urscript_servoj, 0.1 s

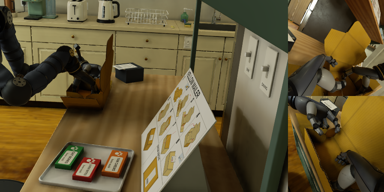R joints 60 21 -71 104 44 -80 46, 494 22 882, -11 -3 -99, 86 50 -11, 66, tips 15 7 124, 21 87 125, 4 88 125, -12 88 122, -28 90 109. L joints 4 24 2 103 94 -53 12, 513 152 934, 2 -97 -23, -99 1 -14, 58, tips 25 -14 125, 23 -88 126, 9 -87 125, -10 -40 63, -21 -39 57. Torso joints 676. Base. Camera 752 -1356 1425, 1 94 -35, 100 1 5
servoj([1.0490, 0.3707, -1.2476, 1.8238, 0.7625, -1.3923, 0.7991]) # right
rq_move(80) # right
set_thumb([0.015, 0.007, 0.124]) # right
set_index([0.021, 0.087, 0.125]) # right
set_middle([0.004, 0.088, 0.125]) # right
set_ring([-0.012, 0.088, 0.122]) # right
set_little([-0.028, 0.090, 0.109]) # right
servoj([0.0655, 0.4181, 0.0290, 1.8020, 1.6358, -0.9168, 0.2078]) # left
rq_move(101) # left
set_thumb([0.025, -0.014, 0.125]) # left
set_index([0.023, -0.088, 0.126]) # left
set_middle([0.009, -0.087, 0.125]) # left
set_ring([-0.010, -0.040, 0.063]) # left
set_little([-0.021, -0.039, 0.057]) # left
set_torso([0.676])
set_base([0.000, 0.000, 0.0000])

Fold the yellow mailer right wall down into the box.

servoj([1.0422, 0.3584, -1.2537, 1.7746, 0.7974, -1.3875, 0.7740]) # right
rq_move(59) # right
set_thumb([0.015, 0.006, 0.124]) # right
set_middle([0.005, 0.103, 0.127]) # right
servoj([0.0734, 0.4094, 0.0176, 1.7732, 1.6340, -0.9220, 0.1962]) # left
rq_move(79) # left
set_thumb([0.015, -0.007, 0.125]) # left
set_middle([0.006, -0.087, 0.125]) # left
set_torso([0.675])
set_base([0.000, 0.000, -0.0001])
